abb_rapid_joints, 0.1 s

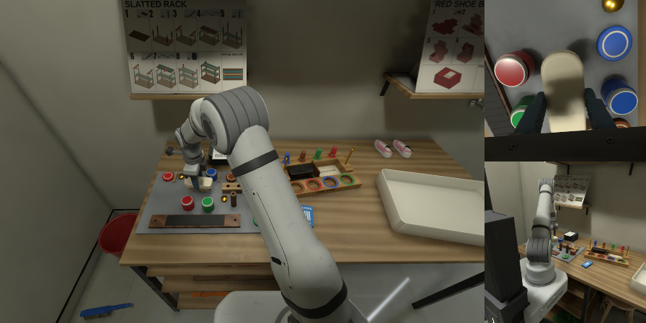R joints -33 43 90 0 47 -50, 562 327 88, 0 0 -100, 99 -11 0, 47. Torso joints 498. Base. Head 0 44. Camera 6 151 733, 72 0 -69, 0 -100 0
MoveAbsJ [-33.1,42.9,89.7,-0.2,47.2,-50.4], vmax, fine, tool0;
g_MoveTo 47.0;
Set_torso [497.5];
Set_base [0.0,0.0,0.0];
Set_head [0.0,44.0];

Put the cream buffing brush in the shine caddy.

MoveAbsJ [-29.8,38.1,91.2,-0.2,50.6,-46.8], vmax, fine, tool0;
g_MoveTo 36.4;
